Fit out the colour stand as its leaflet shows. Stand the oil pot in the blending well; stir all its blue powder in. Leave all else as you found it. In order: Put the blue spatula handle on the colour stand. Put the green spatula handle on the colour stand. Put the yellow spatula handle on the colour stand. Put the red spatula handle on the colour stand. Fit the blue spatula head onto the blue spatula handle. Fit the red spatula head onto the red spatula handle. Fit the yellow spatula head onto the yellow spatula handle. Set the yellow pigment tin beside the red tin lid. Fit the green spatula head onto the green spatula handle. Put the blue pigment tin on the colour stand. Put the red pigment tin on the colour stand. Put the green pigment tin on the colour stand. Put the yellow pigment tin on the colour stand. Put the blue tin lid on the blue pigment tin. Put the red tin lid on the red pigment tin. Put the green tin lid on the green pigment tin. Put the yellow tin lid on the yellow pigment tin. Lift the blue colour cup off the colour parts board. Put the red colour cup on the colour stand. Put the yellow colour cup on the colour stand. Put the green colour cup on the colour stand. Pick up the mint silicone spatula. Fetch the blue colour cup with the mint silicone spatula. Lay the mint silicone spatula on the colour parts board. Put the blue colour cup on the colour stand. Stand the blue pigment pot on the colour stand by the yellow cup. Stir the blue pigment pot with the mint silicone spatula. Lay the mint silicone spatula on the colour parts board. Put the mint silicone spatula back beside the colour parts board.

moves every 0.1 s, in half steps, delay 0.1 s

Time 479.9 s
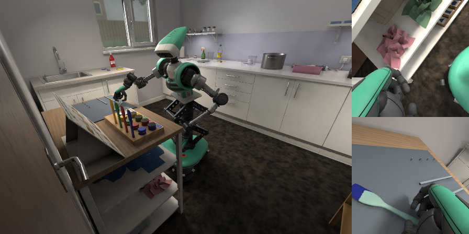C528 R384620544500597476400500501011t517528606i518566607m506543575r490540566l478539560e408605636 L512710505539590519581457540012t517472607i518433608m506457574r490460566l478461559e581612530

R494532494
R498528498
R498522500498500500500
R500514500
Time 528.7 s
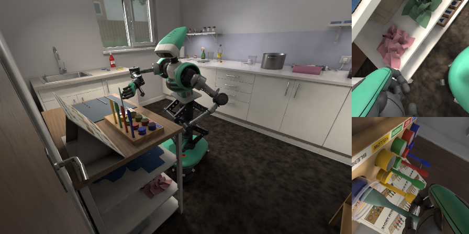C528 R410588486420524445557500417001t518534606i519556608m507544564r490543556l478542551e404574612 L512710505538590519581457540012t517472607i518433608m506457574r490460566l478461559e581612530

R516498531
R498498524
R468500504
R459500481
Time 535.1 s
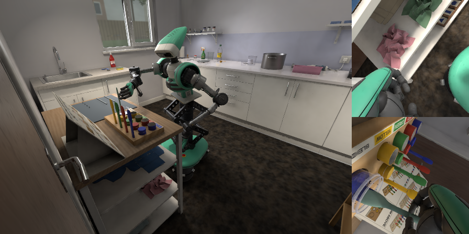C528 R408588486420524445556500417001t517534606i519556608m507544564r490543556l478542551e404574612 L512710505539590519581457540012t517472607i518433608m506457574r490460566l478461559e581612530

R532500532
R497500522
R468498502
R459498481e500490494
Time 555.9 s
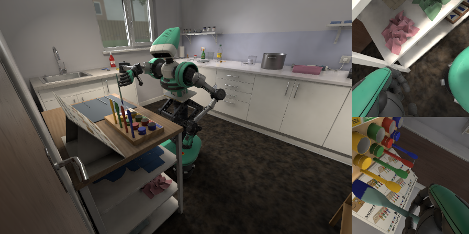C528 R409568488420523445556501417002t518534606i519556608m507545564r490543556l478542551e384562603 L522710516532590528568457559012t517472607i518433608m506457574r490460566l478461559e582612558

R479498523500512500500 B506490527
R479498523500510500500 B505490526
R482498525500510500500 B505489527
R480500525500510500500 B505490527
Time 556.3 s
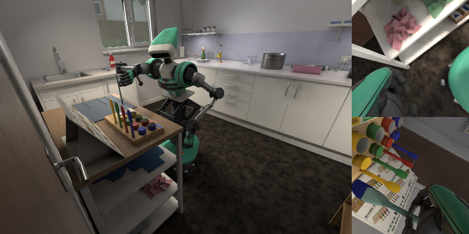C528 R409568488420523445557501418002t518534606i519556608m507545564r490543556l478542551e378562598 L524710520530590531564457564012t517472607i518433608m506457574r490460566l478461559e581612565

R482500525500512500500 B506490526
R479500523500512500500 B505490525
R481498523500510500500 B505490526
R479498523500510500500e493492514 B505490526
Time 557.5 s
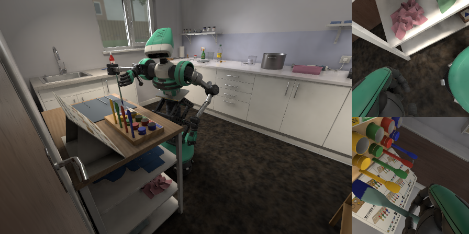C528 R409568488420523445557500418002t518534606i519556608m507545564r490543556l478542551e366561584 L529710530523590536550457575012t517472607i518433608m506457574r490460566l478461559e576612586

R487498515500508500500 B503493517
R489498515500506500500 B503494516
R489498515500506500500 B503494515
R491500513 B503495513
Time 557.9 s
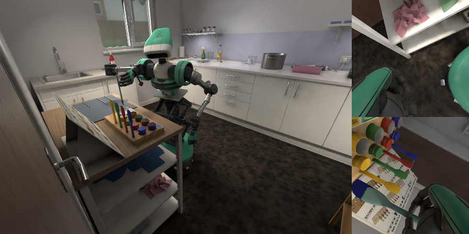C528 R410568488420524445557501418002t518534606i519556608m507545564r490543556l478542551e364561580 L530710532522590537546457578012t517472607i518433608m506457574r490460566l478461559e574612590

R491500509500504500500 B502495511
R493500509500504500500 B502497509
R497498508500504500500 B501497508
R496500506 B501497507
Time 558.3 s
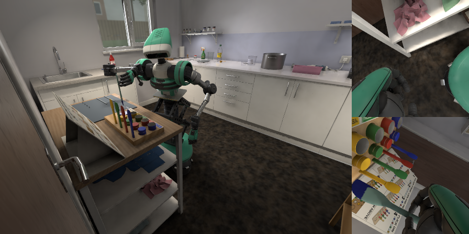C528 R409568488420524445557501418002t518534606i519556608m507545564r490543556l478542551e362561578 L530710534521590538544457579012t517472607i518433608m506457574r490460566l478461559e573612593

R496498504500502500500 B501498506
hold
R498500502 B500499502
hold
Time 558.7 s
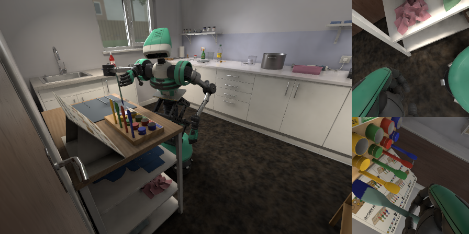C528 R410568488420524445557501418002t518534606i519556608m507545564r490543556l478542551e361561577 L530710534520590538543457579012t517472607i518433608m506457574r490460566l478461559e572612594

hold
hold
hold
hold
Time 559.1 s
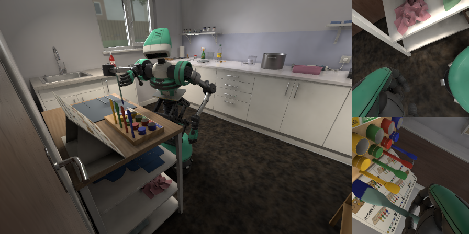C528 R410568488420524445557501418002t518534606i519556608m507545564r490543556l478542551e361562577 L530710535520590538543457579012t517472607i518433608m506457574r490460566l478461559e572612594

hold
hold
R480498505499506492500
R461500511499512482500
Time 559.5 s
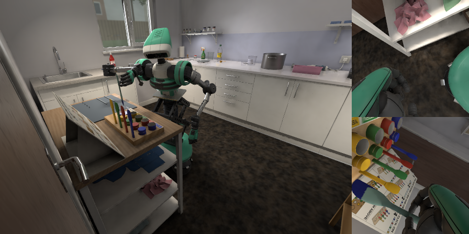C528 R409568488420525446556500417002t518534606i519556608m507545564r490543556l478542551e361562578 L530710535520590538543457579012t517472607i518433608m506457574r490460566l478461559e572612594

R435506518498518472500
R417512521496522466500
R403518524495528460500e466522558
R398520527495530458500e468518562
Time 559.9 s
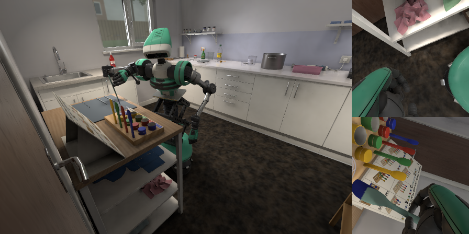C528 R393571493420542457541487410002t518534606i519556608m507545564r490543556l478542551e355566587 L530710535520590538543457579012t517472607i518433608m506457574r490460566l478461559e572612594

R396520529497530456500t499503498e470518566
R394524529497530456500e476520564
R392524527495532456500e480518563
R392526527495532456500e482514565
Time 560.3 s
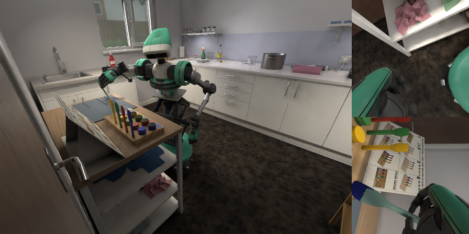C528 R372577498429565472516476404002t517534606i519556608m507545564r490543556l478542551e349570600 L530710535520590538543457579012t517472607i518433608m506457574r490460566l478461559e572612594

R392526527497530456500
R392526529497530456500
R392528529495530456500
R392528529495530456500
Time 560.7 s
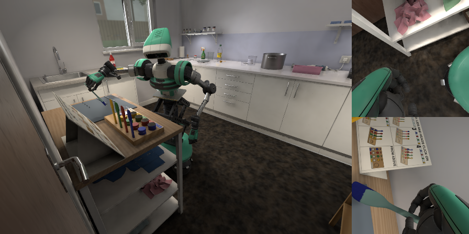C528 R350583504448584484487473404002t517534606i519556608m507545564r490543556l478542551e347572612 L530710535520590538543457579012t517472607i518433608m506457574r490460566l478461559e572612594

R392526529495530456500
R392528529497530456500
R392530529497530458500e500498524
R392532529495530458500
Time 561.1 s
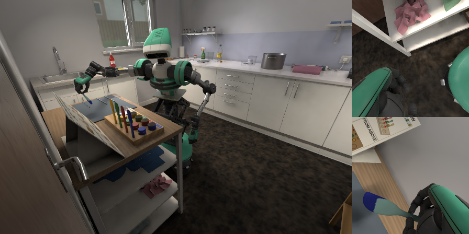C528 R329590510474596491460480410000t517535605i519553607m507545564r490543556l478542551e347573618 L530710535520590538543457579012t517472607i518433608m506457574r490460566l478461559e572612594

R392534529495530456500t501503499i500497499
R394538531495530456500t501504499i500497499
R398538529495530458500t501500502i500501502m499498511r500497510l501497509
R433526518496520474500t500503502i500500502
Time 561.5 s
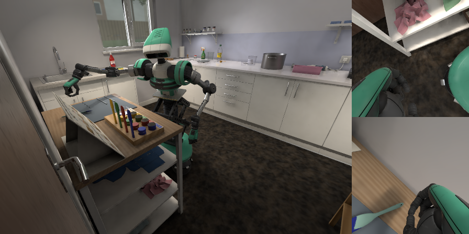C528 R309597515502600491438494422000t517538605i519551606m507544565r490542558l478541552e347574618 L530710535520590538543457579012t517472607i518433608m506457574r490460566l478461559e572612594

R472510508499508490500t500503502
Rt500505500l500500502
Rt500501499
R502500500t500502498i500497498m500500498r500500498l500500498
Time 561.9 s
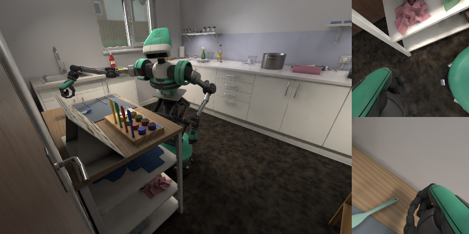C528 R305599516507599490435497424000t517540607i519552608m506543574r490540566l479539560e347574617 L530710535520590538543457579012t517472607i518433608m506457574r490460566l478461559e572612594

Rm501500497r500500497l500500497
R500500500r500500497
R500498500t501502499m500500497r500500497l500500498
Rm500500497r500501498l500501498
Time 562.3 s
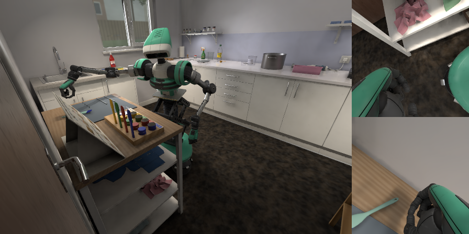C528 R305599516506599490435497424000t517540606i519551608m507543571r490540563l479539557e347574617 L530710535520590538543457579012t517472607i518433608m506457574r490460566l478461559e572612594

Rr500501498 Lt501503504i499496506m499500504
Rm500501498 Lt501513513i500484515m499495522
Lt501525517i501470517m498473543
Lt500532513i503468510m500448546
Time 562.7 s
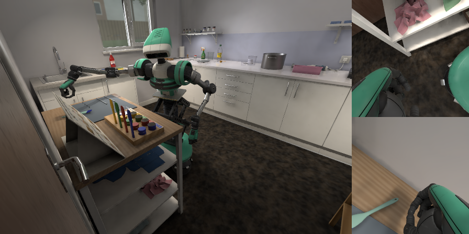C528 R305599516506599490435497424000t517540606i519551608m507544569r490541561l478540555e347574617 L530710535520590538543457579025t518479615i517423619m506456587r490460566l478461559e572612594

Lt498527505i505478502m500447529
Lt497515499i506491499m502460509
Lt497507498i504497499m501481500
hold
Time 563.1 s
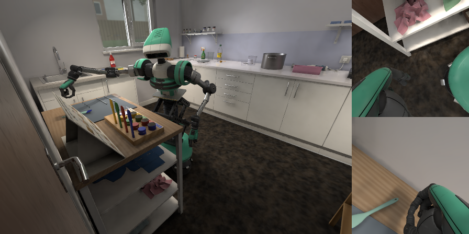C528 R305599516506599490435497424000t517540606i519551608m507544568r490541561l478540555e347574617 L530710535520590538543457579096t516511623i523395625m506397626r490460566l478461559e572612594

Lt499497501i501501501m501500500
Rt500500499i500501499m500500501 L501492486496498500500t500491501i500506500m501508499
Rt500494500i499508500m500499503r500500502l500500502 L504484466492496501500t500485501i500511500m500511500
Rt500489501i498514500m500499505r500499503l501498503 L504472438486492501500i500512500m500512500
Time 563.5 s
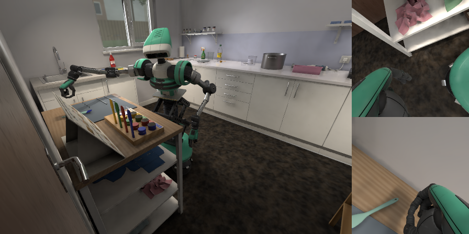C528 R305599516506599490435497424000t517539606i519553607m507544569r490541561l478540556e347574617 L531709532520591536542459581085t515503625i523403625m507402625r490460566l478461559e572612594

Rt500489501i498514501m500500505r500498503 L504462414482490501500t500490500i500512500m500512500
Rm500500502r500500502l501499503 L506454401478488501500t500489500i500512500m500512500
Rm500500502r500500502 L507450399476486502500t500486500i500512500m500512500
Rl500501501 L507450399476486502500t500488500i500512500m500512500
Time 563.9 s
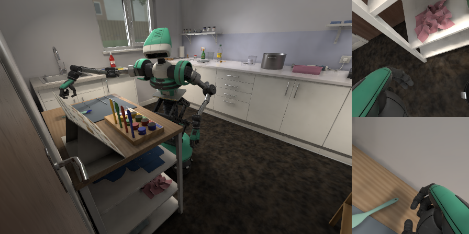C528 R305599516506599490435497424012t517528607i517567608m507543574r490540565l479538559e347574617 L532701513516596524535471589057t515489625i523418625m506416625r490460566l478461559e571615590

Ri500499500 L505448399476486502500t500490500i500512500m500512500
L506446401476486502500t500491500i500511500m500512500
L506444403476486502500t500492500i500505500m500505500
L508440405476486502500t500497500i500504500m500505500
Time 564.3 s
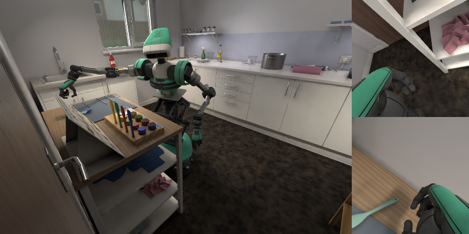C528 R305599516506599490435497424012t517528607i517566608m507543575r490540566l479539559e347574617 L533690492513599510527487595031t515477625i523431625m506430625r490460566l478461559e569620584

Rt500501500 L508438407476486502500i501500500m500501500
L508434409476486504500t501496499i500503499m500504499r500500499
L508430413476486504500t500499500i500501500m500501500r500500499
L509426417474486504500t501494499i499503500m500503499
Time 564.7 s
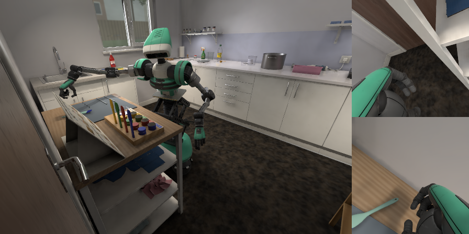C528 R305599516506599490435497424011t517528607i517566608m507543575r490540566l479539559e347574617 L534677473511599495517503598026t515474624i524433625m506432625r490460566l478461559e567624577

L509422421474486506500t500501500i500499500m500500501
L509418425474486508500t500501500i500499500r500500501
L507414429474486508500t500502500i500499500m500499500
L506410433475486510500
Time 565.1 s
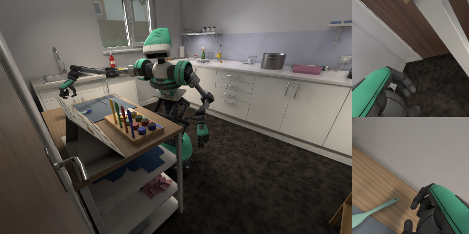C528 R305599516506599490435497424011t517528607i517566608m507543575r490540566l479539559e347574617 L536661456508597479507521598026t515474624i523432625m506433626r490460566l478461559e564627569

L506408435475486510500
L504404442475486512500
L502402446475488512500
L501400450475488512500
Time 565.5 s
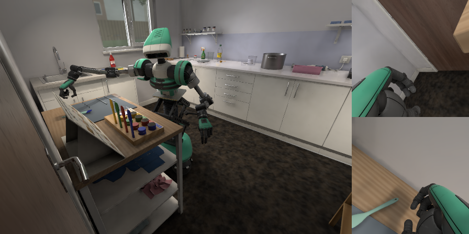C528 R305599516506599490435497424011t517528607i517566608m507543575r490540566l479539559e347574617 L537641443503593463496537593026t515474624i523433625m506432625r490460566l478461559e560629561

L497400454475490514500
L493398460475490516500e487500457
L490394463475492516500
L486394467475494516500
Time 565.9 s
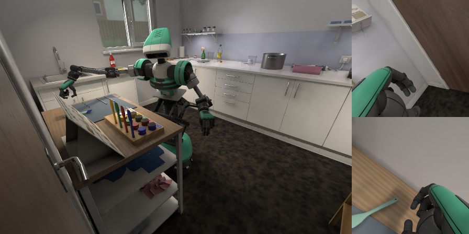C528 R305599516506599490435497424011t517528607i517566608m507543575r490540566l479539559e347575617 L535620434497585448485552584026t515474624i523433625m506432625r490460566l478461559e558629552

L480394471475496518500
L476394477475496518500
L471394480475496518500
L463396484475498518500
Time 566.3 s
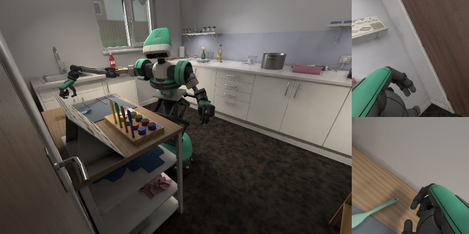C528 R305599516506599490435497424011t517528607i517566608m507543575r490540566l479539559e347574617 L530598428489574434476563574026t515474624i523433625m506432625r490460566l478461559e553629543

L455400489477502518500
L448402495477504518500
L440406500477506518500
L430414507479510515500e469488460
